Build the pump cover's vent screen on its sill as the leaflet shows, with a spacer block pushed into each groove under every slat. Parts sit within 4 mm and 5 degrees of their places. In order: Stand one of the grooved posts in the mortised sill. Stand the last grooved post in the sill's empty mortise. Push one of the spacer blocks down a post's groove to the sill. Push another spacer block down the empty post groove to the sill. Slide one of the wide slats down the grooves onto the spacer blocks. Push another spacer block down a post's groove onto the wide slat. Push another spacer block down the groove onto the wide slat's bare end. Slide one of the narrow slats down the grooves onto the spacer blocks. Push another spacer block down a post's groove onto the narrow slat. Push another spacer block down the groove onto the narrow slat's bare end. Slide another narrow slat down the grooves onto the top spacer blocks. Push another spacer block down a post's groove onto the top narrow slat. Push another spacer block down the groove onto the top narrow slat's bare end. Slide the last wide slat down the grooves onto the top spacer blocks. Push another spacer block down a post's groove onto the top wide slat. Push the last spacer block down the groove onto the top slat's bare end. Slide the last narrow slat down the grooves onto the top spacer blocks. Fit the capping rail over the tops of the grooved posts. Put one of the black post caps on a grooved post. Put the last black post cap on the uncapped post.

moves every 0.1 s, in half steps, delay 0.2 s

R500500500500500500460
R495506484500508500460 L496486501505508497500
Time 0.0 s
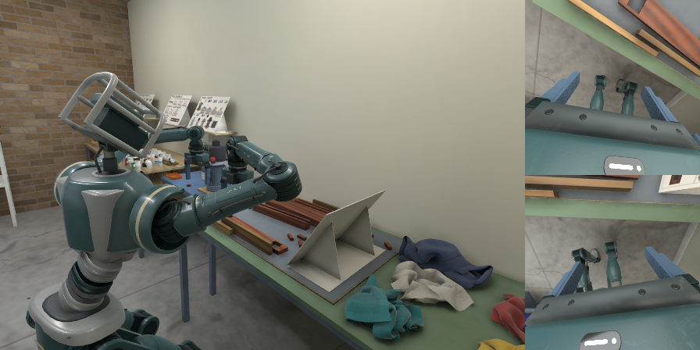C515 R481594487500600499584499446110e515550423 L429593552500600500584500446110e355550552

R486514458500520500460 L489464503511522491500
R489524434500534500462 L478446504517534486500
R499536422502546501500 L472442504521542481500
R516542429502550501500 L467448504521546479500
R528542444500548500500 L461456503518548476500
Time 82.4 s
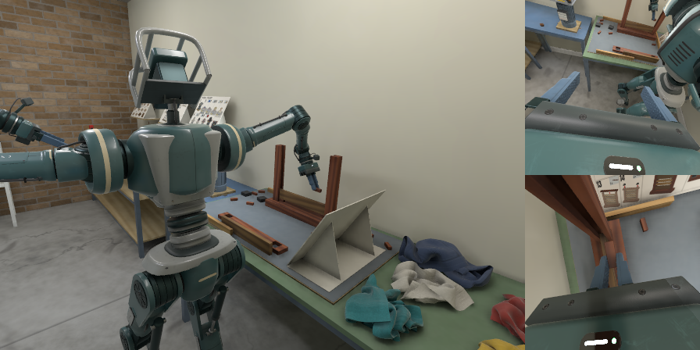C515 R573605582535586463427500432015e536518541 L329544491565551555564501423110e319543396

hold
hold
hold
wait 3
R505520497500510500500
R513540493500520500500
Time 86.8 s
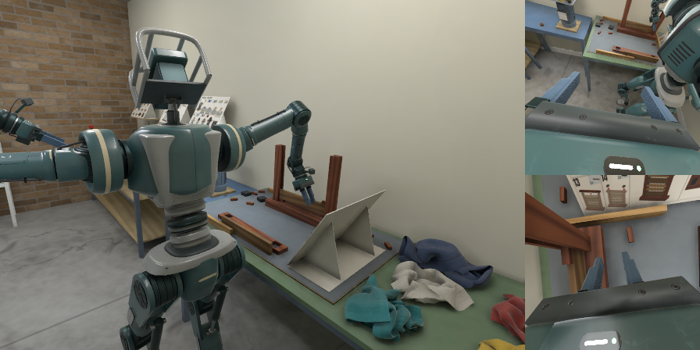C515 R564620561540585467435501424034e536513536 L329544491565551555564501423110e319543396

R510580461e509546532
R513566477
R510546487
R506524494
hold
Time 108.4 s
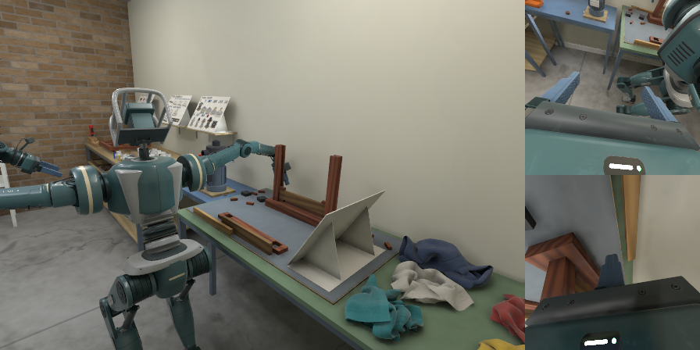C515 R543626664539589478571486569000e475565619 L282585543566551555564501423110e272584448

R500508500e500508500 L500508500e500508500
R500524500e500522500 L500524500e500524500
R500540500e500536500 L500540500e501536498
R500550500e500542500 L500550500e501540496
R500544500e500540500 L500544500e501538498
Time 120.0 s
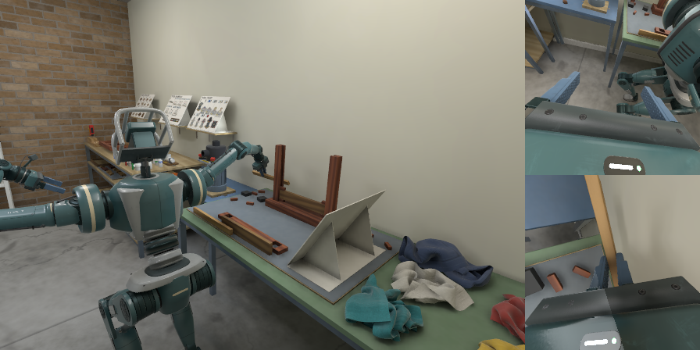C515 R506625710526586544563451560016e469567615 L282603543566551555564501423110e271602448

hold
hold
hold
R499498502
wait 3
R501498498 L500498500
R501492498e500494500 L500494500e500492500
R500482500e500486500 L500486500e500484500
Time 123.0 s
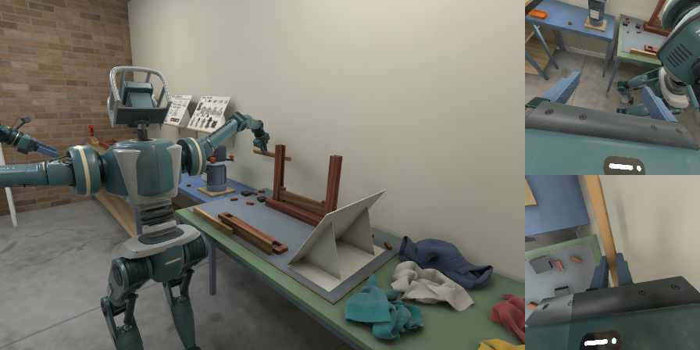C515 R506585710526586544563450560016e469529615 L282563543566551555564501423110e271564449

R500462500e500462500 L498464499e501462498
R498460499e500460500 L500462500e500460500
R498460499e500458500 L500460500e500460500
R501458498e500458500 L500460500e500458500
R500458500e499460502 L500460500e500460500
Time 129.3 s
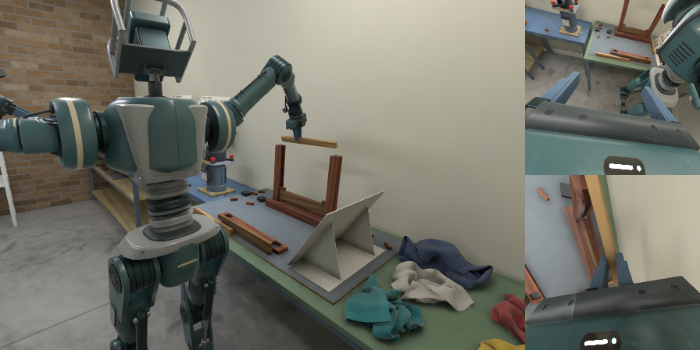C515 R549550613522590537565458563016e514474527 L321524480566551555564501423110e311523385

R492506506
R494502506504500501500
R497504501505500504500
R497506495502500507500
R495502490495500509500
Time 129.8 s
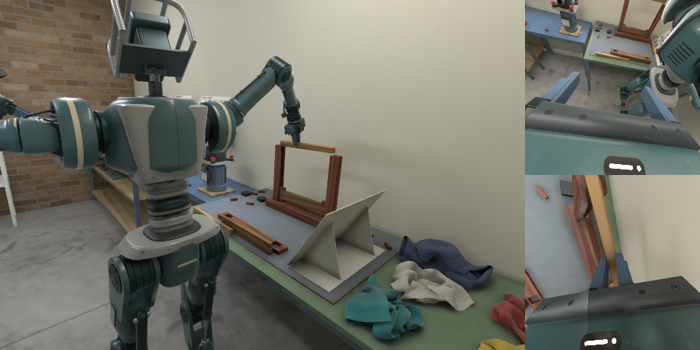C515 R547555613522590538565458563016e514474528 L321524480566551555564501423110e311523385

R498502493485500514500
R503504499479500521500
R505506504475500526500
R505508504475500528500
R506514506477500526500
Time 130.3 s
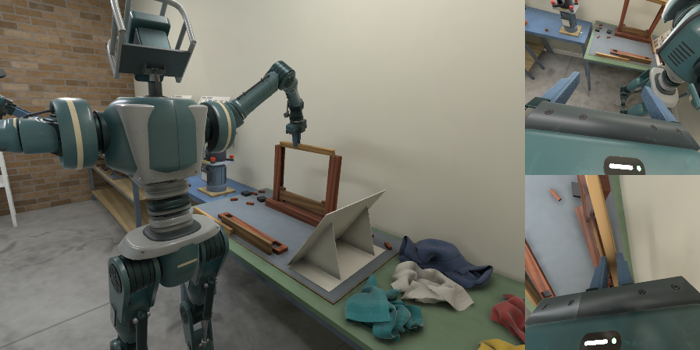C515 R547557612510595530570471566016e518479529 L321524480566551555564501423110e311523385

R506520506478500523500
R505518504485500516500
hold
R501498498498500499500
hold
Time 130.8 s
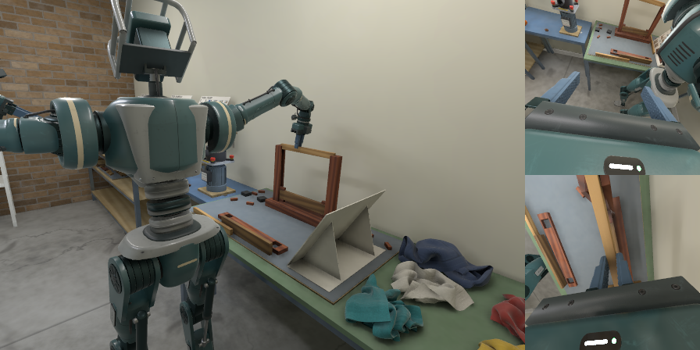C515 R549561613488599510573502568016e521495542 L321524481566551555564501423110e311523385

R500500500
hold
R500520500
R500548500
R500574500
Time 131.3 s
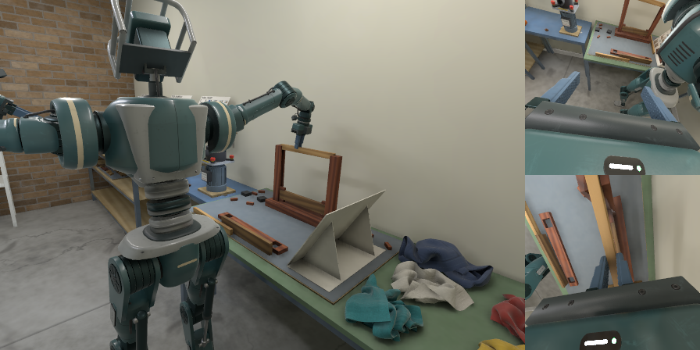C515 R549561613488599510573502568016e521495542 L321524480566551555564501423110e311523385

R500584500
R500588500e510540509
R500586500
R500586500
R500588500
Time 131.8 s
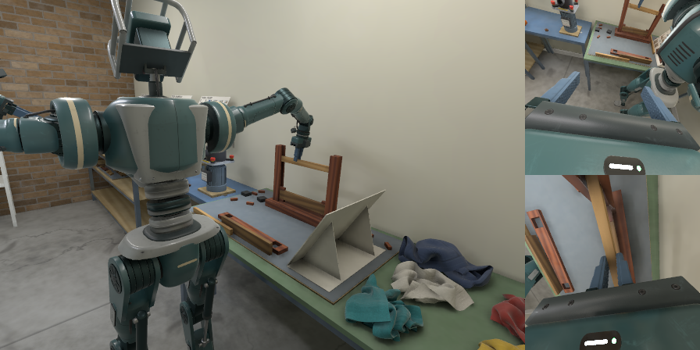C515 R549580613488599510573502568016e523503545 L321524480566551555564501423110e311523385

R500586500
R500586500
R501574498
R500560500
R500542500
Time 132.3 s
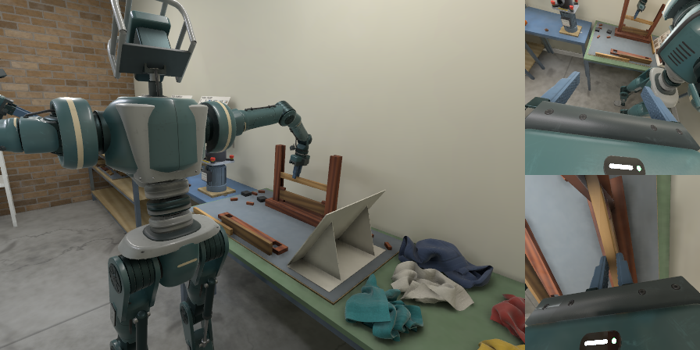C515 R549604613488599510573502569016e522515551 L321524480566551555564501423110e311523385

R500530500
R501516498
R500506500
hold
hold
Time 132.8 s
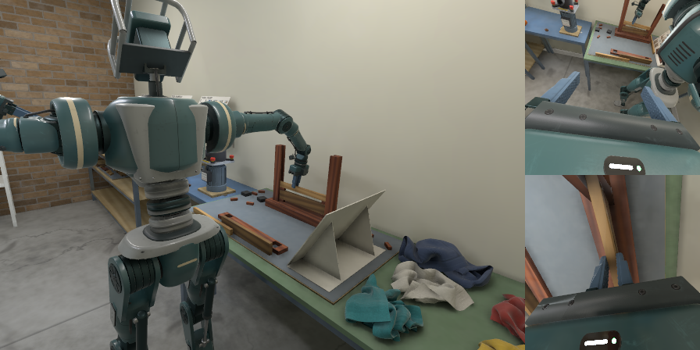C515 R549615613488599510573502569016e520523554 L321524480566551555564501423110e311523385

R500502500500500500519
hold
hold
hold
R501498498
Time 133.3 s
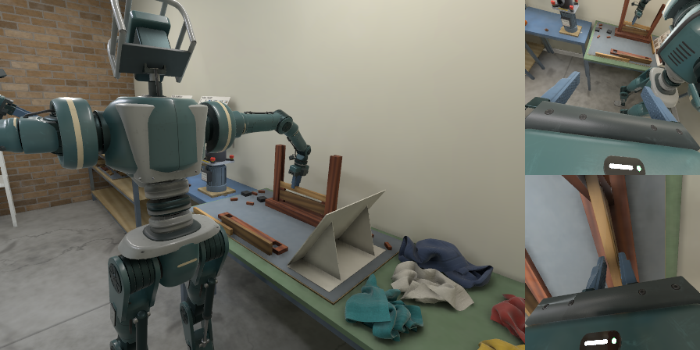C515 R549615613487599510573502569028e520523554 L321524480566551555564501423110e311523385

R501482498
R503458497
R495438496
R482426497
R454456494e511448472
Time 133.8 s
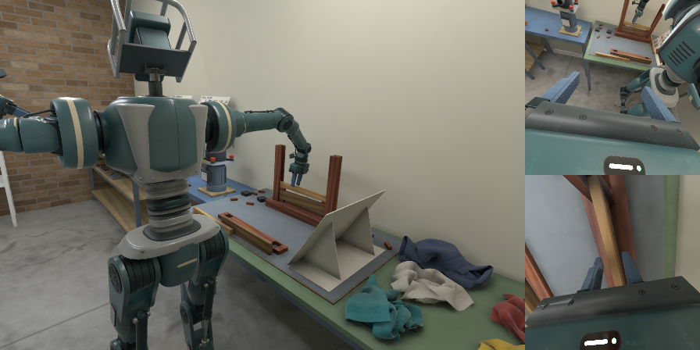C515 R549611613488599510573502569035e521520553 L321524480566551555564501423110e311523385

R424504489e504462480
R409540484497498497500e497480497
R413552477492494491500
R419558471486488485500
R423560464479482479500
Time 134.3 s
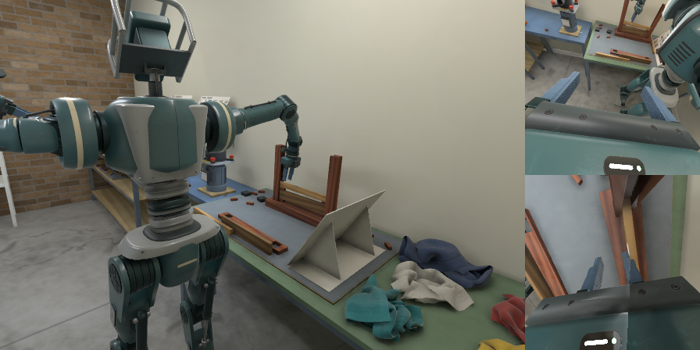C515 R535606611489599509572501569035e523508547 L321524480566551555564501423110e311523385

R422560467477478474500
R422556476476476469500
R421548492475474467500
R422538515478474464500
R423530533482476463500
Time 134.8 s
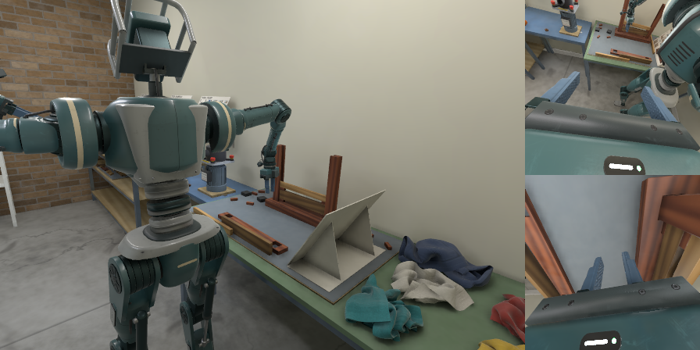C515 R513621603511599491560501580035e517514556 L321524480566551555564501423110e311523385

R420526540485476462500e430654529
R420520542486478464500e400626538
R423514545487480469500
R438510537491484476500
R453508529495486482500
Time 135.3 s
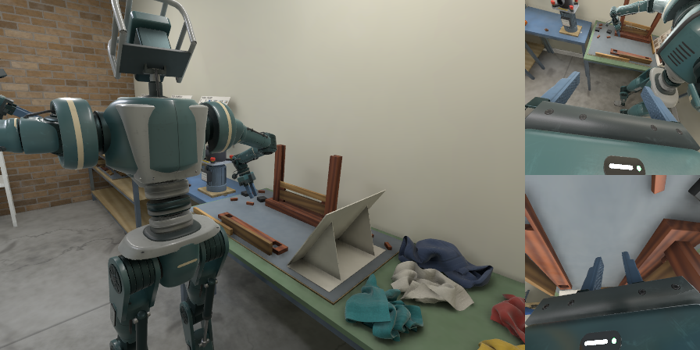C515 R494629609542588480543500590035e503551564 L321524480566552555564501423110e311523385

R476504518
R491502508499496496500
R499500502
hold
hold
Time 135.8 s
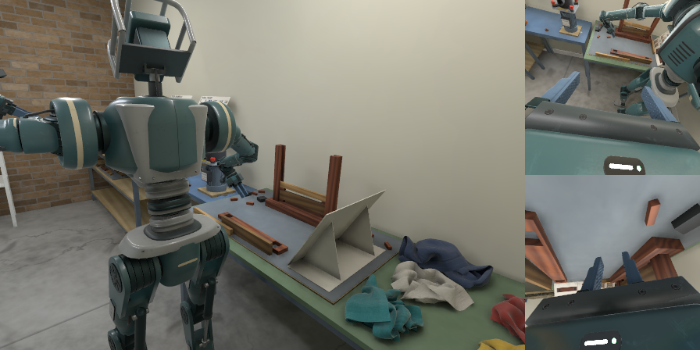C515 R482632617559578480533500594035e485560569 L321524480566551555564501423110e311523385

B505497500
B516489499
B529481499
B538475499
B539474499
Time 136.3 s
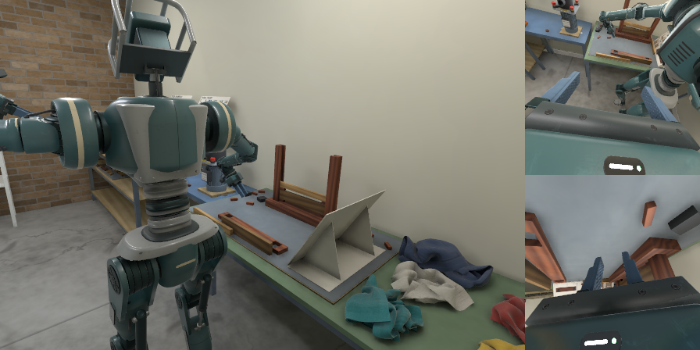C515 R481631619559578480533499594035e485560572 L321524483566551555564501423110e310523389

B533478499
B521486499
hold
hold
hold
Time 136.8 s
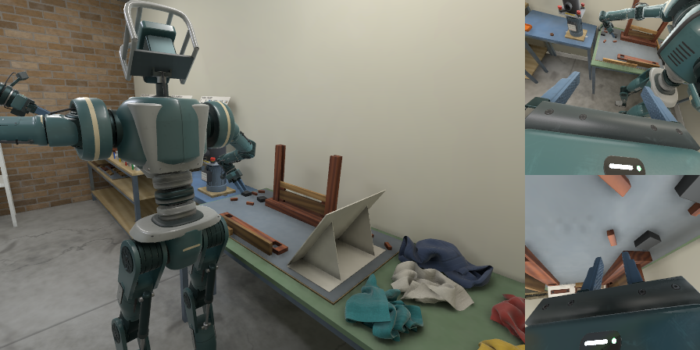C515 R479632641559578479533500594035e482560593 L317524506566552555564500423110e307523410

hold
hold
hold
hold
hold
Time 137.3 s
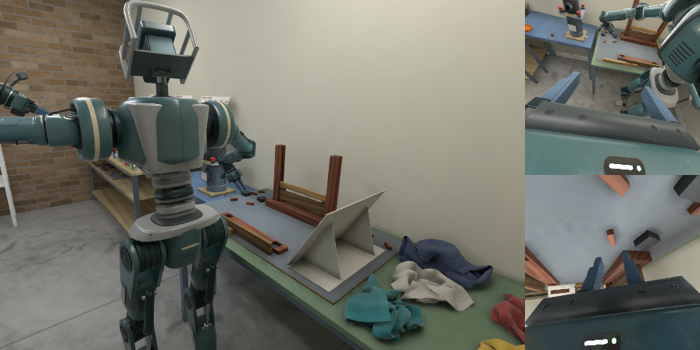C515 R479632641559578480533500594035e482560592 L318524505566551555564501423110e307523410

hold
R511526497
R521550492500498500500
R523554493500496500500
R518542495
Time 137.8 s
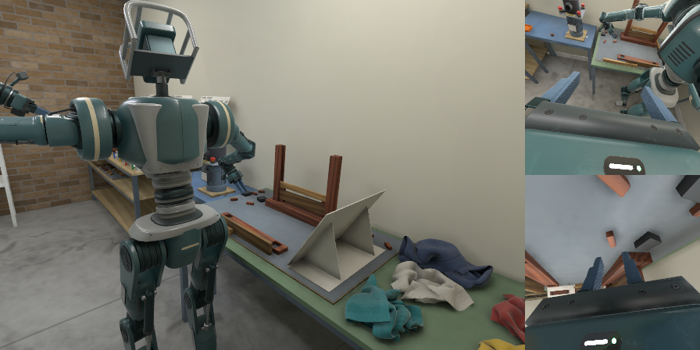C515 R480635640559578480533500594035e482561592 L318524505566551555564501423110e307523410

R509524497
hold
hold
hold
hold
hold
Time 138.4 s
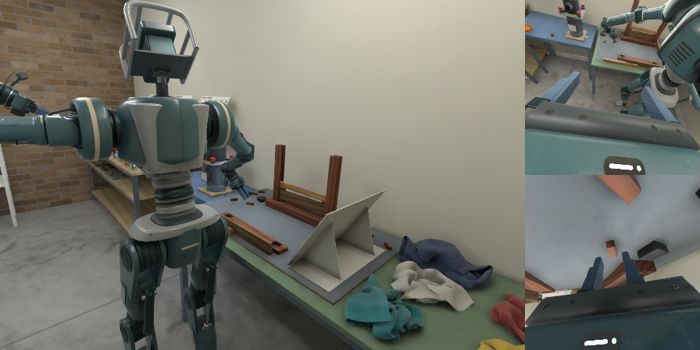C515 R484643639559578481532500595035e481564591 L318524505566551555564501423110e307523410

hold
R507516498
R514532496499502502500
R516536495
R512528495
R508516496
R503506499
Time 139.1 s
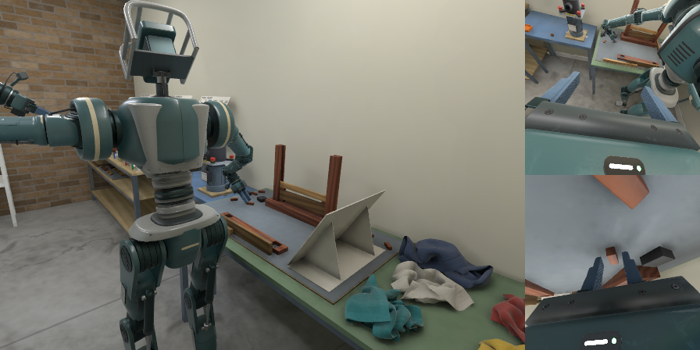C515 R486648638558579480533500595035e479566590 L318524505566551555564501423110e307523410

hold
R500500500500500500466
hold
hold
hold
hold
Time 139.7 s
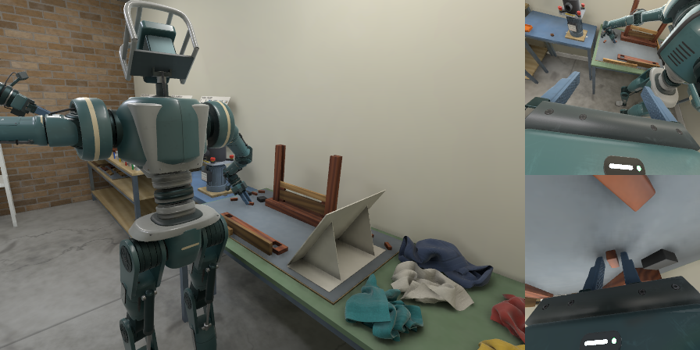C515 R487650638558579480533500595026e478567590 L318524505566551555564501423110e307523410

hold
hold
hold
R500476500
R505450497
R521430488
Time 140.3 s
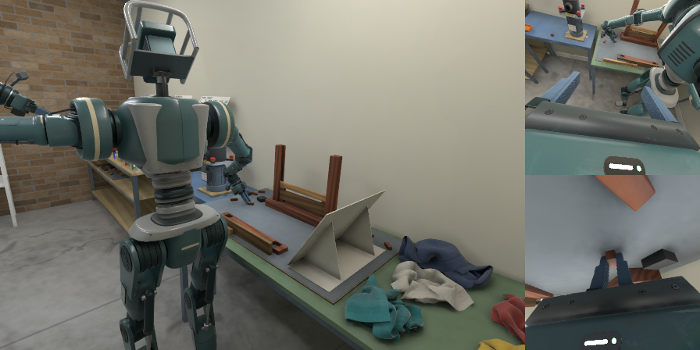C515 R487649638558579480532500595015e479567590 L318524505566551555564501423110e307523410

R536422478
R549420465
R554424454
R556430446
R558434441497502501500
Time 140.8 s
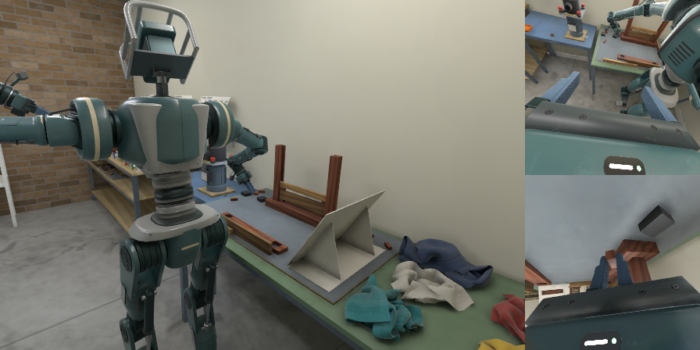C515 R495630632558579481532499595015e497554588 L318524505566551555564501423110e307523410

R560440435
R561444431
R562448429
R563452432
R571452434498508499500
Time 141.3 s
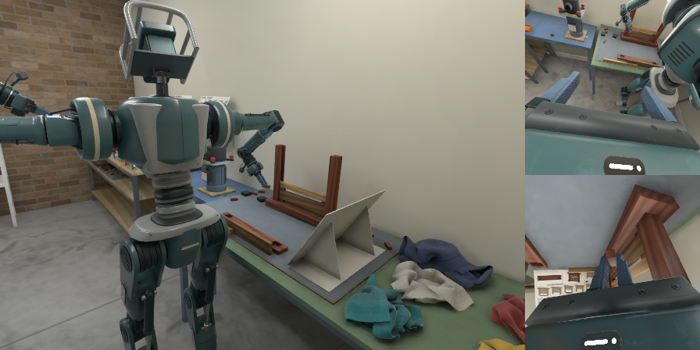C515 R510613615558579481532500595015e513525582 L318524505566551555564501423110e307523410

R574454437500514500500e501412463
R579456443499518502500
R581458448499520502500
R585458455498522499500
R592460461499524497500
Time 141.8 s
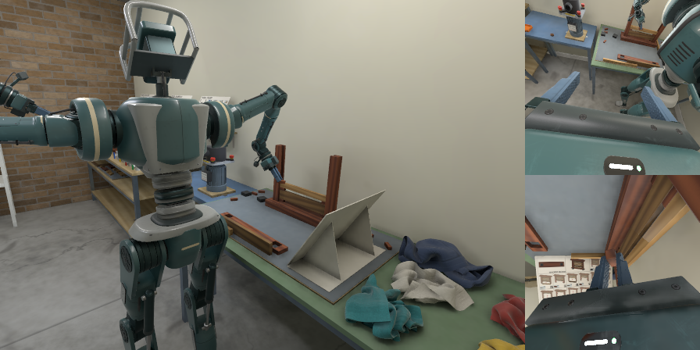C515 R530600598555579474541500591015e514498573 L318524505566551555564501423110e307523410

R594464468501524498500
R596470473500524500500
R598478476500522500500e515506484
R596488480501520498500e520520489
R592510480501520498500
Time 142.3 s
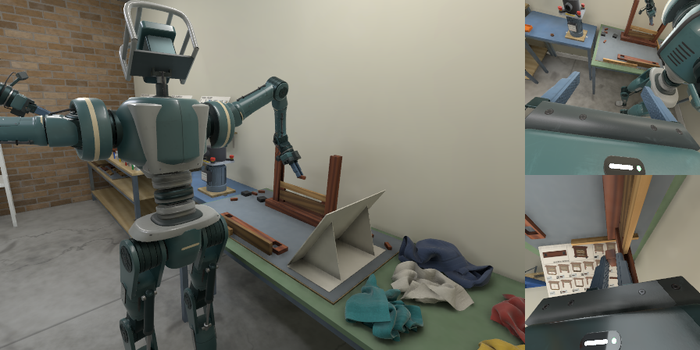C515 R555591589548579462561501579015e514489565 L318524505566551555564501423110e307523410

R581528483501518498500
R557536491501512498500
R533534496501506498500
R513520500
hold
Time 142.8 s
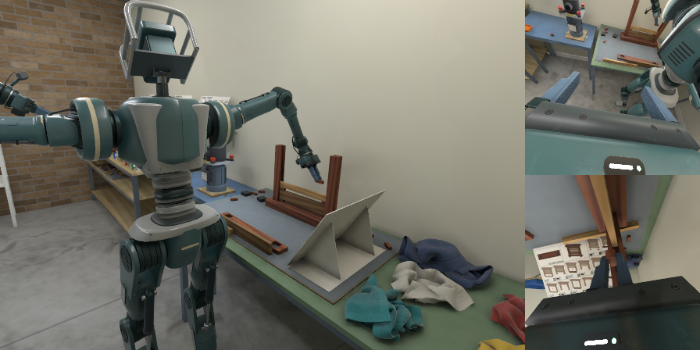C515 R575596584542579456572500569015e519498566 L318524505566551555564501423110e307523410

hold
R501500498
hold
R500500500
hold
hold
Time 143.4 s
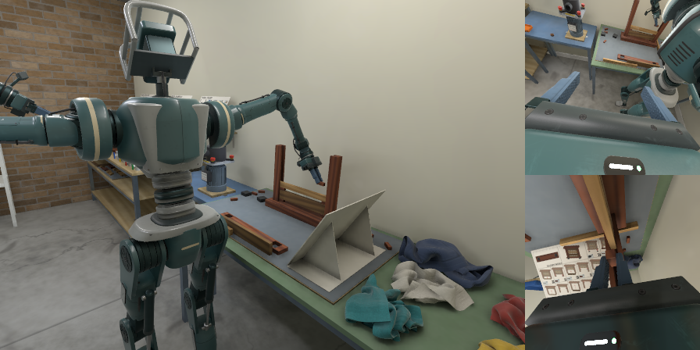C515 R576597584543579456573499569015e519501567 L318524505566551555564501423110e307523410

hold
R506512495500510500500
R511522491500520500500
R515528492500524500500
R515528492500526500500
R513526492500524500500
R513524492500520500500
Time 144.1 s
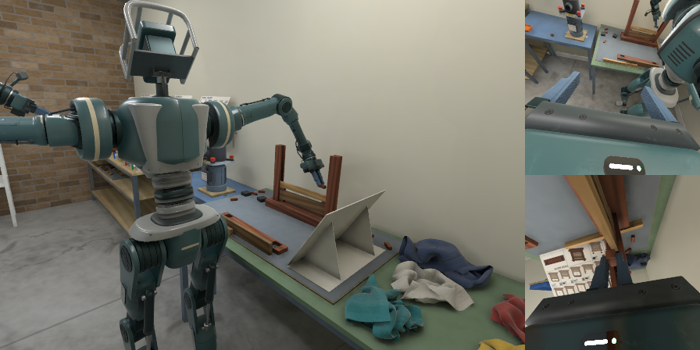C515 R578601583537579451580499560015e520507570 L318524505566551555564501423110e307523410

R514520490500512500500
R514516488
R511510493
R509504499
R506502502500496500500
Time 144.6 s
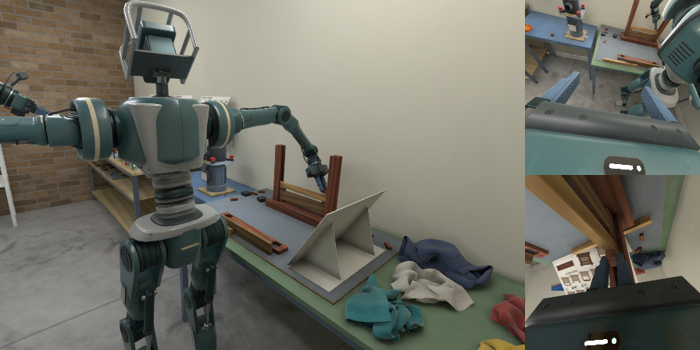C515 R582607580529579446588500547015e520517574 L318524505566551555564501423110e307523410

R504502501500490500500
R504502495500478500500
R502502488500470500500
R500502485500470500500
R500504487502476501500e507474483
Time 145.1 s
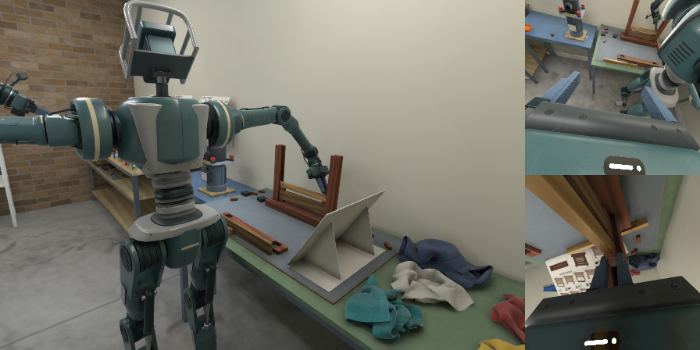C515 R583608579533579448584500554015e520516573 L318524505566551555564501423110e307523410

R498504493501486503500
hold
hold
R500500500
hold
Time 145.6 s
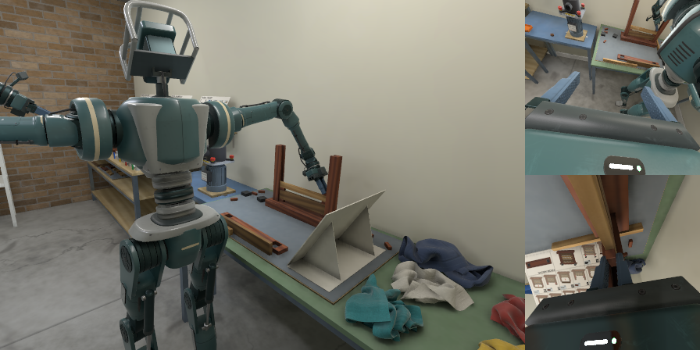C515 R583609577541580456573500568015e521510570 L318524505566551555564501423110e307523410

hold
R501500498
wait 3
R500504500
R500508500499500497515
R500508500
hold
hold
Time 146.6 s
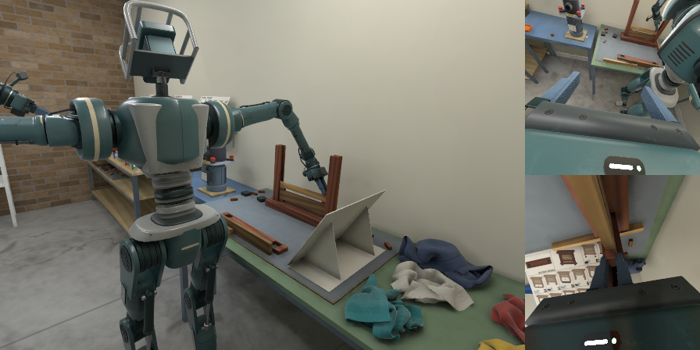C515 R583609576542579455573500568016e521511570 L317524505566551555564501423110e307523410

R497496501
R488478511
R476460522
R452458527500490500500
R426466529500480500500
